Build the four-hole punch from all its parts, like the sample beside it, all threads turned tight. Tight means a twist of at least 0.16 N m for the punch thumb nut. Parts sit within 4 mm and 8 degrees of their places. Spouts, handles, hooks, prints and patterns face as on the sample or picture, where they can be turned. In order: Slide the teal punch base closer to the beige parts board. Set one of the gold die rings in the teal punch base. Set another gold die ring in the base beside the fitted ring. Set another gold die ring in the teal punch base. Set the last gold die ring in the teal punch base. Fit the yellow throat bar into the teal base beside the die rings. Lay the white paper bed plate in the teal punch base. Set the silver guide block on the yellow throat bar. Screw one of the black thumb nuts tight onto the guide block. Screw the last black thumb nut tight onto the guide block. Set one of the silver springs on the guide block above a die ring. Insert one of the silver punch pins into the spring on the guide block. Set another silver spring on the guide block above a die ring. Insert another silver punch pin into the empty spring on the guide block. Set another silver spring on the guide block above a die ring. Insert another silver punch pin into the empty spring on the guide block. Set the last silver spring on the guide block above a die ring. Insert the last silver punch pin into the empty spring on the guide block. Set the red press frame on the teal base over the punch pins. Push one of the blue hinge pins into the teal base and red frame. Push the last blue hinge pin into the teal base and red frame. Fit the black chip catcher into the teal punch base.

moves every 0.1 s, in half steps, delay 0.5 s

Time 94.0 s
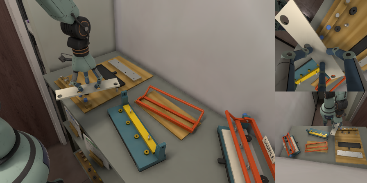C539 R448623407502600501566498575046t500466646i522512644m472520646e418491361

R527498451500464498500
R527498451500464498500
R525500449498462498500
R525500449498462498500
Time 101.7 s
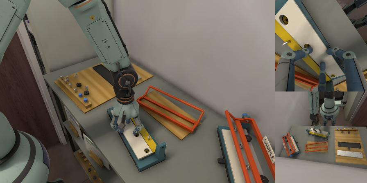C539 R491643368504600501420502559046t500466646i522512644m473521646e449504355

hold
hold
hold
hold
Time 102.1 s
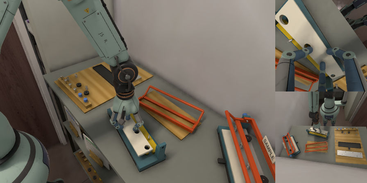C539 R491638369504600501420502559046t500466646i522512644m473521646e446501354

hold
R500506498502500500500
R500514498504500500500
R500522498506500499500
R500526500
R498522500502500500500
R498514500
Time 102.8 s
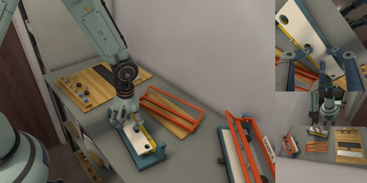C539 R491638369504600501420502559046t500466646i522512644m473521646e445501353

R498508498
R500506500t500514497i489494496m514489494
Rt500509498i492496497m508494497
Rt500495504i506504506m493503506
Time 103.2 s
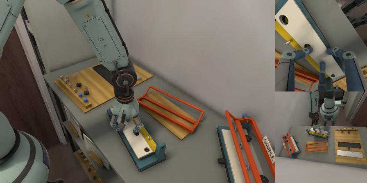C539 R491642368504600504420500560046t500466646i522512644m473521646e448503353

Rt500495505i507504507m493504507
Rt500496504i506503506m494504506
Ri500500502m500500502
Rt500504501i498498501m503498501
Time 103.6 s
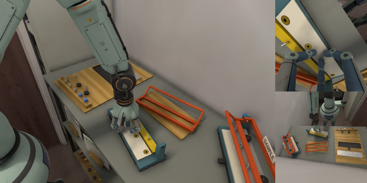C539 R491644368504600505420500560017t500480642i513507641m488508640e450504354

Rt500504500i497498500m504498500
Rt500505500i497498500m504498500
Rt500505500i496498500m505497500
Rt500505500
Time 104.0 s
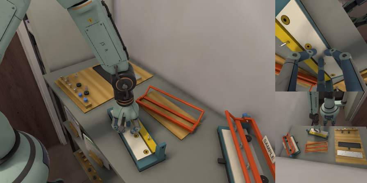C539 R491644368504600505420500560023t500478646i516509646m484509646e450504354

Rt500505500i497498501m504497500
R500500500t500488500i512507501m488507500
R500498500t500475500i527516499m477513500
R498494502t500470501i542524497m468519500
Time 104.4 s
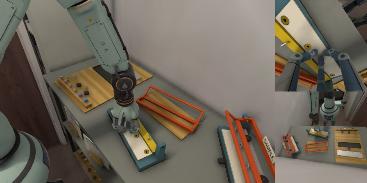C539 R491644368504600505420500560015t500483646i513507646m487507646e450504354

R496484504t500469500i545526493m470518500
R489476513500504500500i522513498
R477474526500508502500i504502501m489506499
R462476544500510502500i493496503
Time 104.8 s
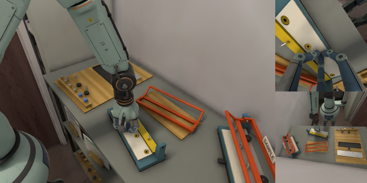C539 R491644368504600505420500560009t500486647i511506646m490506647e450504354

R450482561500514502500
R443486574500516502500
R444490582498518502500i498499501
R452492585500518502500
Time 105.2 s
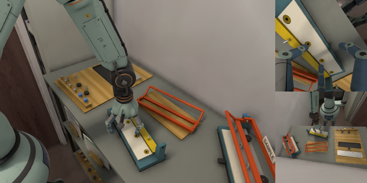C539 R490641370504600505420500560094t500449647i555532643m456525647e447502354

R465494590500518502500
R475498595500520502500
R482500602500520504500
R488500604500518504500
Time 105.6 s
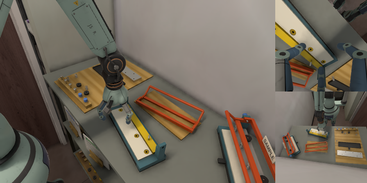C539 R479637382504600504427500568094t500445647i549528646m452528647e439498358

R490500603502518502500
R492502601502518502500
R494502603500518502500
R498506603500518502500
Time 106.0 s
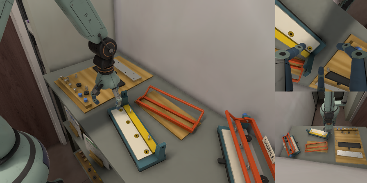C539 R471635402503600502437500578094t500445647i548528647m452528647e434500367

R506510600500518502500
R514514601500520500500
R520518600502520500500
R524520600502518502500
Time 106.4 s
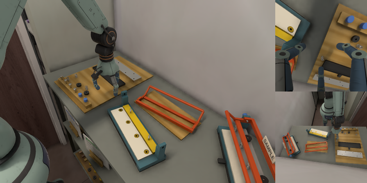C539 R469636425502600502449499586094t500445647i548527647m452528646e434506379

R526520598500518502500
R526520598500518500500
R526518594502516500500
R523516584502514500500
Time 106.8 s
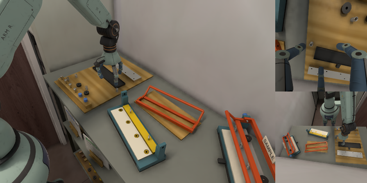C539 R470638448501600500462500592094t500445647i548527647m452528646e435517391

R519514568502512500500
R513510547502510500500
R506504523
R503500510
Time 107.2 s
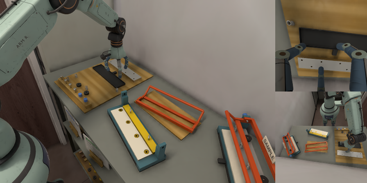C539 R475642469500600499476501597094t500445647i548527647m452528646e439535404

hold
hold
hold
hold
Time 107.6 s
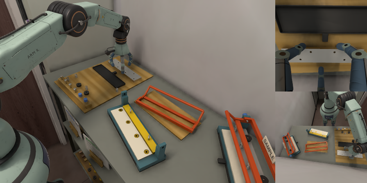C539 R479646484499600499485501599094t500445647i548527647m452528646e440556412

hold
R500504500
R500508500
R500514502498502498500
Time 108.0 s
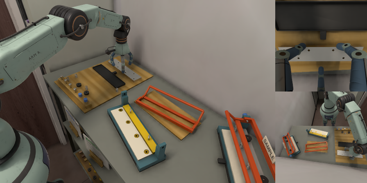C539 R479646486499600500485500599094t500445647i548527647m452528646e440558412

R502518502
R500522500
R500518500
R500514500
R500508500
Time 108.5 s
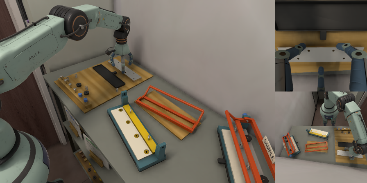C539 R479647486499600500485500599094t500445647i548527647m452528646e440558412

hold
hold
Rt500505500i495497500m505497500
Rt500511500i490494500m511494500
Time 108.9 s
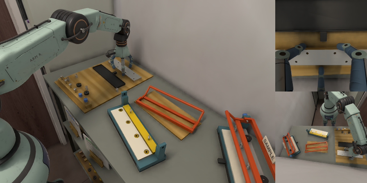C539 R479651486500600499486501599094t500445647i548527647m452528646e440562413

Ri490494500
Rt500511500i490494500m510494500
Rt500503499i494497499m505497499
Rt500508498i488494498m512493498
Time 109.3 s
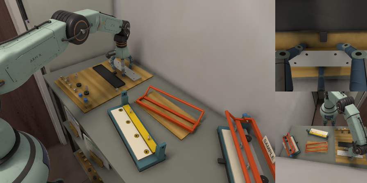C539 R479652486500600499486501599094t500445647i548528647m452528646e440562413

Rt500512497i482490496m518489496
Ri483491496
Rt500516497i480490495m522487494
Ri481492496
hold
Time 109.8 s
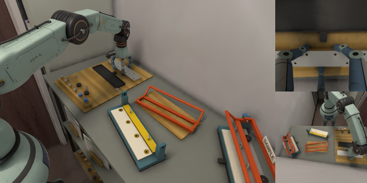C539 R479652486500600499486501599075t500455647i540522647m460523647e440562413

Ri481493496m521488495
R500496500m521487495
R500490500
R500476500
R500464500
R500466500i482494496
R500476500
R500488500
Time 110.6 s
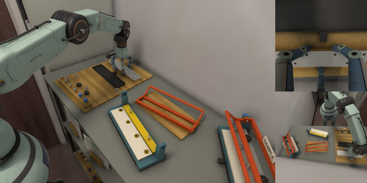C539 R479652486500600499486501599070t500458646i537520646m461523647e440562413

R500492500
hold
Ri482495496
hold
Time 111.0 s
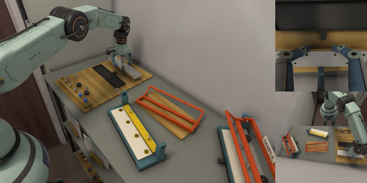C539 R479646486500600499486501599070t500458646i536520646m460523647e440559412

hold
R498492500i483490495m523488494
R498486498
R493468493
R487448489502502500500
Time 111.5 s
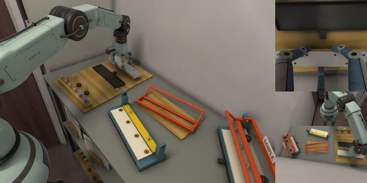C539 R479645486500600499486501599070t500458646i536521646m460523647e440558412

R480426484i482494495m522487494
R477414476500504500500i481494495m522486494
R480412466i481495495
R487424451500504498500
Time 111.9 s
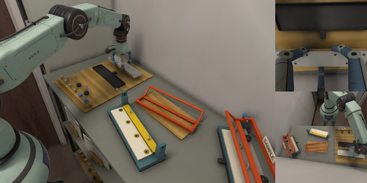C539 R479644485500600499486501599069t500459646i536519646m460523647e440557412

R497448430
R505466411498504500500
R512484398498504500500
R515494392500504500500
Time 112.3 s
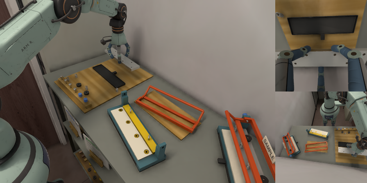C539 R475628481500600500488500599068t500460646i536519646m460523647e437542408

R515496390500504500500
R515494390498504500500i482496496m522487494
R515494392498504500500
R517496390500504500500
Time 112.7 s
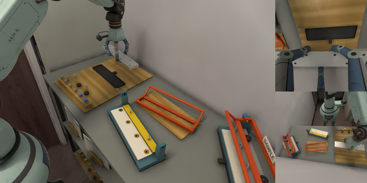C539 R475618465501600500491500600068t500460646i535519646m459522647e435523397

R515496390500504500500
R515496390498504500500
R515494394498504498500
R515496394498504498500
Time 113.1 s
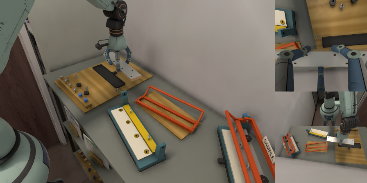C539 R478618441501600500494500600068t500460646i535519646m459522647e435509383

R515496390498504500500i482496495
R515496392500504500500
R517496390500506498500
R515496394i484491495m523488494
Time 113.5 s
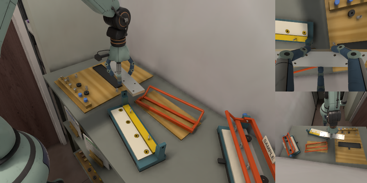C539 R482618417501600500497500600068t500460646i535519646m459522647e434501370

R518500400498504500500
R521508411498504500500
R526522439498504498500i483493496
R531534467498504498500i483494496
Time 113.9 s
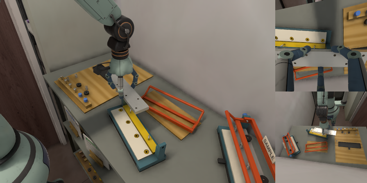C539 R485618393501600501500499600068t500460646i534520646m459522647e432495358

R531538493
R525534508500502498500m522487494
R515522509
R507508505
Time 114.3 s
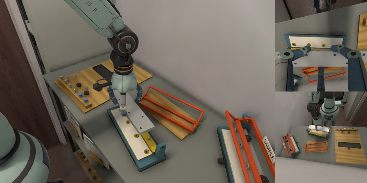C539 R489619372501600500504499600068t500460646i535518646m460523647e432493350

R502500502
hold
Ri482495495m521486494
hold
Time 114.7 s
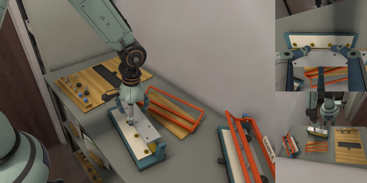C539 R495628371501600500506500600068t500460646i535518646m460523647e440497352

hold
R500502500500502500500
R500510500
R500522502500502500500
R500530502500502500500
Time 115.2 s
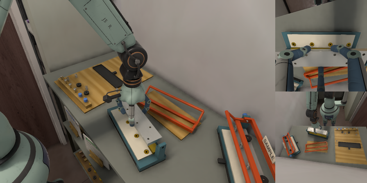C539 R496629371502600500506500600068t500460646i535518646m459522647e442499353

R500526500500502500500
R500516500
R500512500
R500508500i483496496
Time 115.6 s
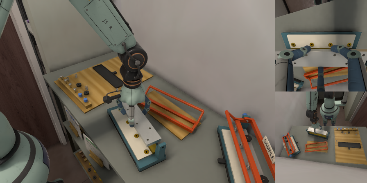C539 R496630371502600500507500600068t500460646i534518646m459522647e443499353

hold
R498502500
R500500500i485492496m524489494
hold
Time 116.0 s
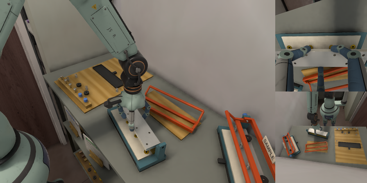C539 R496636371501600500508500600068t500460646i534518646m459522647e447502355

hold
hold
R500496500i483495495m521487494
R500494500
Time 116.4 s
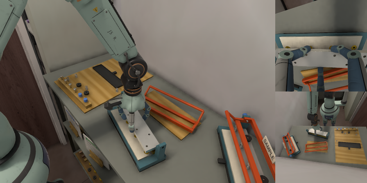C539 R496638371501600500508500600068t500460646i534518646m458521647e448503355

hold
R502496500
R502496502
R500496502
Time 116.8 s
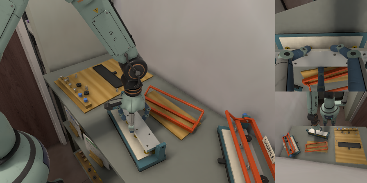C539 R496638371501600500508500600067t500460646i535517646m460523647e448503355

R498496502i482496496m521487494
hold
R498498500
R498498498
hold
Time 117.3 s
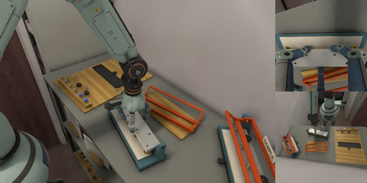C539 R496638371501600500508500600067t500460646i535517646m459522647e448503355

R500496496
R502496498
hold
R502496502
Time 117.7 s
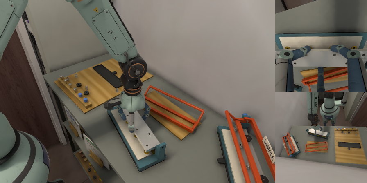C539 R496638371501600500508500600067t500460646i534517646m459522647e448503355

hold
hold
R500496500
Ri482497495m521486494
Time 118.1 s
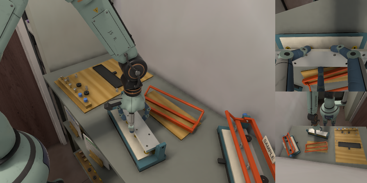C539 R496638371501600500508500600067t500460646i534518646m459522647e448503355

R498498500
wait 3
R502502500
R502508500
R500514500
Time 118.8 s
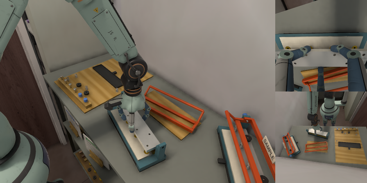C539 R496638371501600500508500600067t500460646i534518646m459522647e448503355

R500516500
R500514500
R500508500
R500502500
R500502500t500509498i487496497m516489497
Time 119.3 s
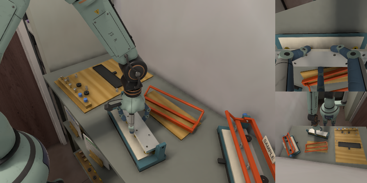C539 R496639371501600500508500600067t500460646i534518646m459522647e449504355

Rt500503499i495499499m506496499
Rt500499500i501501500m499501500
Rt500497500i503502500m497502500
Rt500495500i504503500m496502500
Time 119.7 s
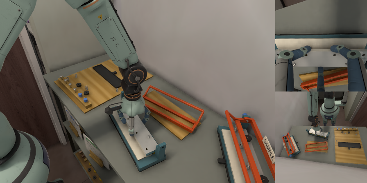C539 R496643371501600500508500600067t500460646i534518646m459522647e451506356

Rt500488500i511508500m492505500
Ri511509500m495504499
Rt500494500i507506500m500502499
Ri502502500m503500500
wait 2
